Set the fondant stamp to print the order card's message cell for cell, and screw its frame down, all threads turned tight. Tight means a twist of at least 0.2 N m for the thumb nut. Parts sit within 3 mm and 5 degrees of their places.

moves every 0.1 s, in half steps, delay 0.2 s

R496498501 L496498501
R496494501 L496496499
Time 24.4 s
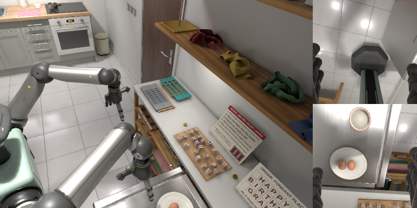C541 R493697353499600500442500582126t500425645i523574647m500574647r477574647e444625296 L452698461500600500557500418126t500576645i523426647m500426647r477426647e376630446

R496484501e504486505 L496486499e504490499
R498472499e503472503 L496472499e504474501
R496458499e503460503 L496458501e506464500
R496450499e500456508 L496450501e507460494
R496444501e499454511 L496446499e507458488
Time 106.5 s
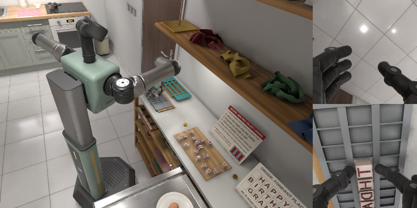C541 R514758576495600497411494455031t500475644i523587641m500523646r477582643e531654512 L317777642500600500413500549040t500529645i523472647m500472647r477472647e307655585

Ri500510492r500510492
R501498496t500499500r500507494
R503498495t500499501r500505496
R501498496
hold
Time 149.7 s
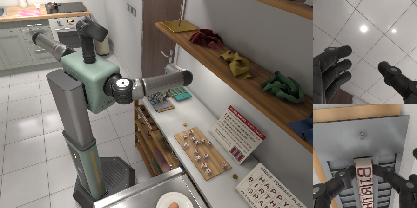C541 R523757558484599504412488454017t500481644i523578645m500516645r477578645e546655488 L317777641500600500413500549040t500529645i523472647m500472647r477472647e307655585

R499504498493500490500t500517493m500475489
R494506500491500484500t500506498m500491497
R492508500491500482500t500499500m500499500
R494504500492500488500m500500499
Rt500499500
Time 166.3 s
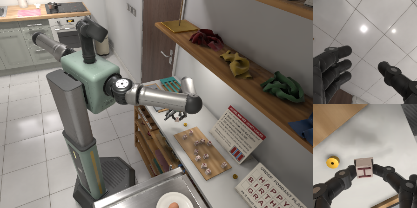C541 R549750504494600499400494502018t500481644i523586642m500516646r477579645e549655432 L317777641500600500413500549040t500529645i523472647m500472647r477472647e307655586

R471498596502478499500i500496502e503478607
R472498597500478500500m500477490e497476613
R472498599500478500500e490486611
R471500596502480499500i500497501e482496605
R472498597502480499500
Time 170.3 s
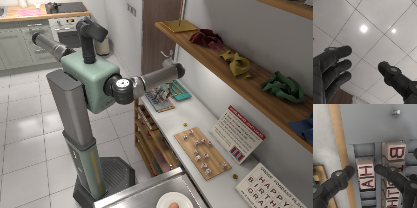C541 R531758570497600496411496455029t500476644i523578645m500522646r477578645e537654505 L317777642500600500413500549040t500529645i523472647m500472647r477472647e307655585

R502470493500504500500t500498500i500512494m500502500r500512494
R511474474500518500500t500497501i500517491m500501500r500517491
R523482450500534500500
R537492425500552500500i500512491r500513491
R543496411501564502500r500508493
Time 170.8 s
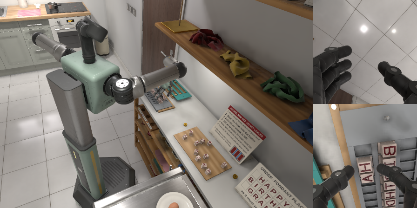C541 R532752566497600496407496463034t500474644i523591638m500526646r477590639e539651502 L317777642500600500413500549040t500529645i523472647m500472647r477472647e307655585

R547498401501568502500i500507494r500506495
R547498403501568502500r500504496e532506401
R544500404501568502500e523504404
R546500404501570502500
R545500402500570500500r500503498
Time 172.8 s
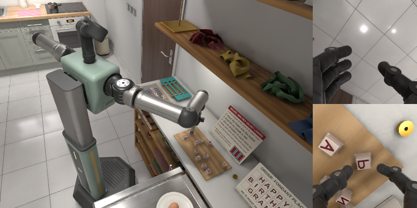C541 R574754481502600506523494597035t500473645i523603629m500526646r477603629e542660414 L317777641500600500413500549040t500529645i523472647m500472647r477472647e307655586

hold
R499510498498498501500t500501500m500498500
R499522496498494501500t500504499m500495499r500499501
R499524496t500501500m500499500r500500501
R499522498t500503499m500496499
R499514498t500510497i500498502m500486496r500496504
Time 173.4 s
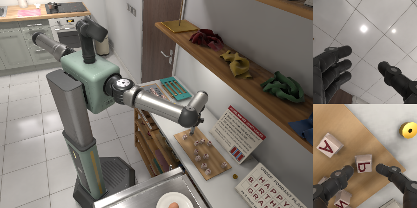C541 R573757481501600505521495598031t500474645i523603629m500523646r477602629e542660415 L317777641500600500413500549040t500529645i523472647m500472647r477472647e307655586

R499506498t500503500i500500499m500498500r500499500
R499502498t500503501m500498502
Rt500503499i500500499m500495499r500502498
Rt500512496i500499501m500480492r500500499
Rt500522491i500497503m500467483r500498502
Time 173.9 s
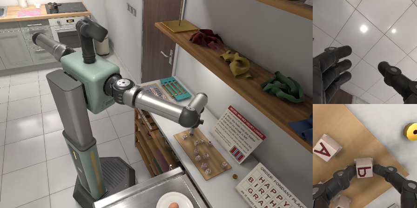C541 R573760481501600505521495598023t500478644i523600632m500519646r477599633e543661416 L317777641500600500413500549040t500529645i523472647m500472647r477472647e307655586

R499490498t500522490i500495504r500495504
R499478498t500523490i500494505r500495504
R499466498i500494504r500495504
R496462501500498500500i500495503m500469484r500496503
R489462520500486500500r500497502e505486511 Le500502500
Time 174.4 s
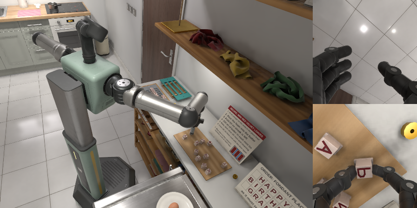C541 R573757481501600505520495598017t500481644i523593637m500516645r477593637e542661415 L317777641500600500413500549040t500529645i523472647m500472647r477472647e307655586

R478470541501472502500e514486527
R464480572501454502500e523486552
R453494592498440501500i500504498r500499501
R449498606500434500500
R446498609500430500500
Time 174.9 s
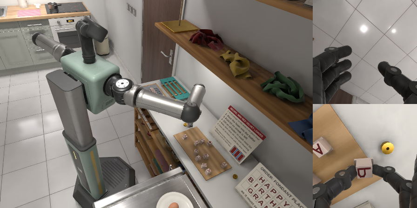C541 R568749493499600505494495600017t500481644i523585643m500516645r477589640e545658420 L317777641500600500413500549040t500529645i523472647m500472647r477472647e307655586

R447498606500430500500
R445500607501430502500e518486609
R446500605501432502500e509484614
R445498607502430499500e500474618
R445498607502430499500e491474621
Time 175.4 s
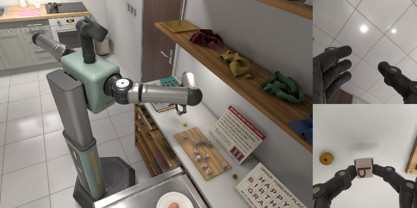C541 R553749522496600503434495575017t500481644i523589640m500516645r477587641e552655447 L317777642500600500413500549040t500529645i523472647m500472647r477472647e307655585

R447498606500430500500e481480624
R447498606500430500500e471486625
R447498606502430499500
R445498607502430499500
R446500605500430500500
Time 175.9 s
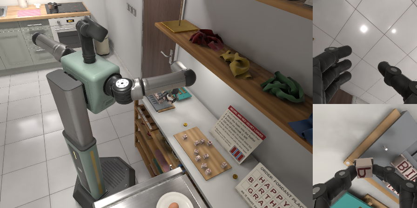C541 R539749552495600499402495519017t500481644i523589640m500516645r477587641e548650480 L317777642500600500413500549040t500529645i523472647m500472647r477472647e307655585

R452500595500436500500
R458502578502446499500
R470508556502460499500
R484512532502476499500
R493508512t500521491i500499501m500470485
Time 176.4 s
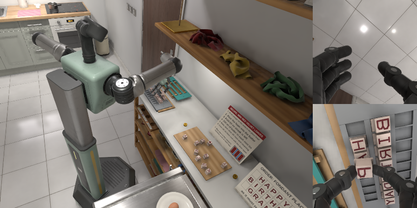C541 R525750578495600496408494462017t500481644i523589640m500516645r477587641e533649510 L317777642500600500413500549040t500529645i523472647m500472647r477472647e307655585

hold
R501498498500500500500
Ri500500499
hold
R499500496
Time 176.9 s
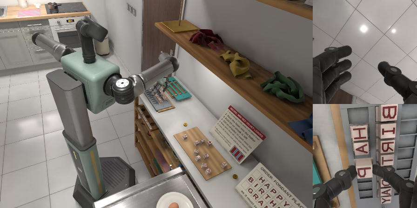C541 R524752581496600496411494455017t500481644i523587641m500516645r477587641e528650515 L317777641500600500413500549040t500529645i523472647m500472647r477472647e307655585

R501506496494500500500
R503512497485500500500
R502518499482500501500
R499518502484500501500
R498514501
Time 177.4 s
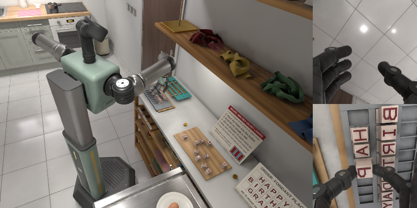C541 R525754581496599489411491455017t500481644i523584643m500516645r477587641e525652519 L317777641500600500413500549040t500529645i523472647m500472647r477472647e307655585

R499512498498500499500
R505508495
R504502499
R501502498504500501500
R498504494512500499500t500516494i500504498m500477490
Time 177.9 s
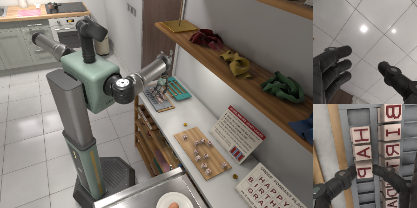C541 R525757582496598483411488456017t500481644i523584643m500516645r477587641e517656526 L317777641500600500413500549040t500529645i523472647m500472647r477472647e307655585

R500504492518500497500t500505498i500501499m500492497
R501504489522500498500t500499500i500499500m500499500r500501500
R502502491516500499500i500499501m500501500
R500500494t500499500i500497502
R499498498t500499500m500501500
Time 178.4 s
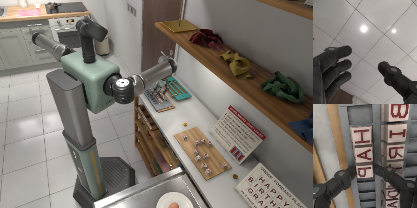C541 R525759581497600496411495455020t500479644i523584643m500517646r477587641e527655517 L317777641500600500413500549040t500529645i523472647m500472647r477472647e307655585

R499496498t500497500i500503498m500504500r500502499
Rt500496500m500505500
Ri500505497m500505500r500502499
R501498496t500499500i500501499m500505500
hold
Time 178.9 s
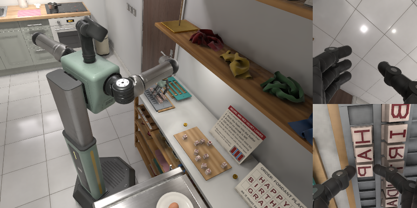C541 R525758581497600497411496455026t500476644i523585642m500520645r477590640e529654515 L317777642500600500413500549040t500529645i523472647m500472647r477472647e307655585

Ri500500501m500504501
Ri500502499
R499496496
R499490496
R499482496m500503501
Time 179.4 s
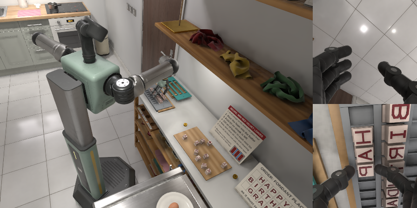C541 R525758581497600497411496455029t500476644i523587641m500522645r477590639e529654515 L317777642500600500413500549040t500529645i523472647m500472647r477472647e307655585

R499472496i500503498m500501500r500501499
R504468491500504500500t500498500i500506496m500501500r500506495
R513474471500518500500i500512491r500509493
R524484445500534500500t500497500i500510493r500509493
R537492419500550500500t500498501i500513490
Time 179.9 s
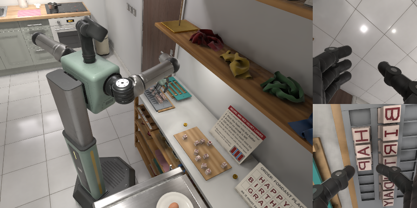C541 R525752580497600497410496457032t500475644i523587641m500525646r477590639e530651514 L317777642500600500413500549040t500529645i523472647m500472647r477472647e307655585

R546496400501562502500
R548498391501568502500
R549498388501570502500i500504496
R547498389498570501500
R547498389498570501500i500502498e528506392
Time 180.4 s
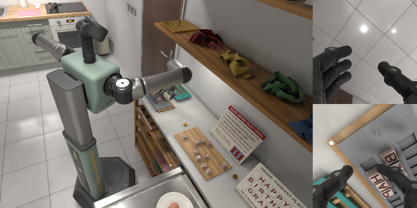C541 R536751556496600500401496509035t500473645i523601631m500525646r477595636e545652491 L317777641500600500413500549040t500529645i523472647m500472647r477472647e307655585

R547500389501570502500e518504389
R549500386501572502500i500503498r500504497
R549500386500572500500i500504496
R549498388500570500500i500503497r500504497
R549500386500570500500r500504496
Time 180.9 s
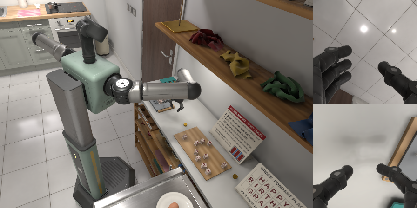C541 R549751527496600503428495569035t500473645i523601631m500525646r477596635e552654458 L317777641500600500413500549040t500529645i523472647m500472647r477472647e307655585

R548500391500568500500r500504496
R548498391500570500500
R547498389500570500500
R546500389500570500500
R547500389500570500500
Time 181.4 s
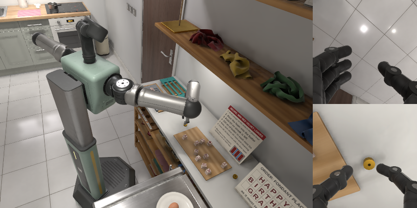C541 R563751497499600505487495599035t500473645i523603629m500525646r477598633e548658427 L317777641500600500413500549040t500529645i523472647m500472647r477472647e307655585

R547498389500568500500
R546500389500568500500
R547500387500572500500
R547498387500572500500
R546498391499570498500
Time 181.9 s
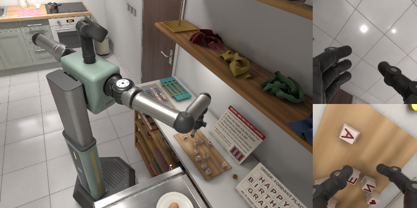C541 R576751467502600505551494586035t500473645i523603629m500525646r477598633e537660406 L317777641500600500413500549040t500529645i523472647m500472647r477472647e307655585

R545500394499568498500e471510471
R541502403500560500500e478512479
R533506420500550500500
R520514446498534499500
R511518472498518499500
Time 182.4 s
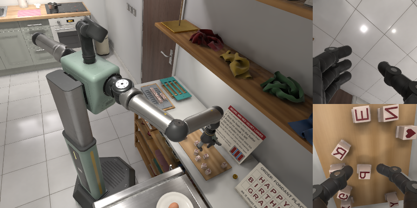C541 R589751439505600503592494540035t500473645i523603629m500525646r477598633e528662395 L317777641500600500413500549040t500529645i523472647m500472647r477472647e307656585

hold
R499502498
hold
hold
R499498498
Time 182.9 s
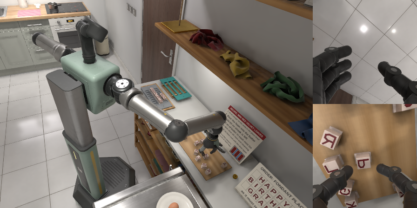C541 R591754434506600501596494529035t500473645i523603629m500525646r477598633e528663395 L317777641500600500413500549040t500529645i523472647m500472647r477472647e307655586

Rt500502500r500505496
R498508499500498500500t500502499i500499501m500498500
R498520501500496500500t500507498i500497503m500492498r500503497
R498524501500496500500t500501500i500500501m500499501r500503497
R499522498t500504499i500499501m500495499r500502498
R499516498t500499501i500501499m500502501
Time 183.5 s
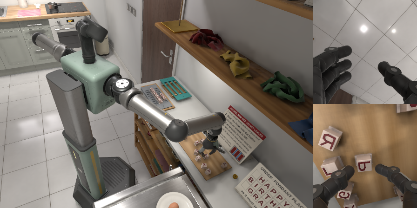C541 R591757434505600501595495530028t500476644i523602630m500522645r477600632e528662395 L317777641500600500413500549040t500529645i523472647m500472647r477472647e307655586

R499508498t500503501m500498501
R499502498t500503501m500497501
Rt500504500
Rt500505499i500501499m500493498
Rt500514495i500499501m500480492r500500499
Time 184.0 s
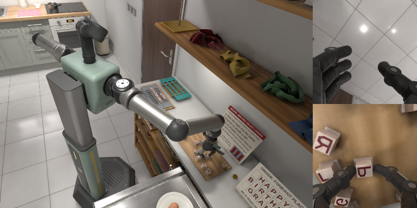C541 R591760434505600501595494531024t500478645i523601631m500520647r477600632e529662396 L317777641500600500413500549040t500529645i523472647m500472647r477472647e307655586

R499492498t500520492i500495504m500471486r500497503
R498480499i500493506m500473487r500494505
R498470499t500518493i500493506m500475489r500494504
R498462499500498500500t500516494i500494505m500476490r500494504
R490462515501488502500t500515494i500495504m500478490r500496503
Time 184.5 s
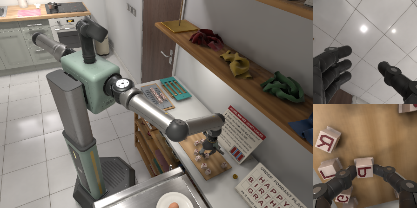C541 R591757434506600501595494531018t500481645i523596635m500517646r477595636e529662396 L317777641500600500413500549040t500529645i523472647m500472647r477472647e307655586

R482466538501476502500t500514494m500479491r500493504
R470478569500460500500t500513495i500497502m500480492
R460490592500444500500r500497502
R453498605500434500500m500481492r500496502
R451498612500430500500t500512495
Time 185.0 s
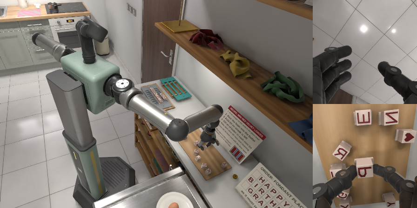C541 R586750445505600503585494552018t500481644i523588641m500517646r477585642e529662396 L317777641500600500413500549040t500529645i523472647m500472647r477472647e307655586

R449498612500430500500r500498501
R447500615501430502500r500498501
R449500612501430502500
R449498612502430501500e544486573 Le499500498
R449498612502430499500e540482582
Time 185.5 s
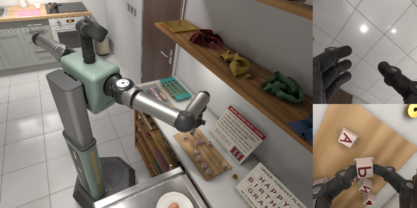C541 R572750475502600504536495593018t500481644i523587641m500517646r477583643e538660407 L317777641500600500413500549040t500529645i523472647m500472647r477472647e307655586

R451498612500430500500e541484592
R447500613501430502500e536488604
R449498612501430502500
R449498612502430499500
R449500612502430499500
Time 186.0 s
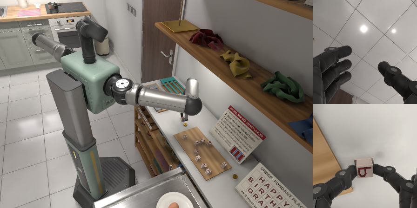C541 R557749509497600504464495593018t500481644i523587642m500517646r477582644e550656437 L317777642500600500413500549040t500529645i523472647m500472647r477472647e307656585

R448500610500430500500
R449498612500430500500t500513495m500480492r500498501e497488630
R448498610502432501500e487484622
R449498612502430501500e477490625 Le505502503
R448498610500430500500e466492628
